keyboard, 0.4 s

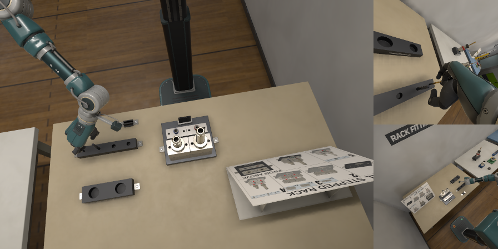R -403 763 242, -22 97 6, -58 -8 -81, 17, tips 17 24 107, 17 69 108, 6 44 75, -10 40 66, -21 39 60. Base. Camera 869, -5 93 37, 100 5 0

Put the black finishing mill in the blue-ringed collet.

> f3 x2 thumb -1 3 0 index 0 -2 0
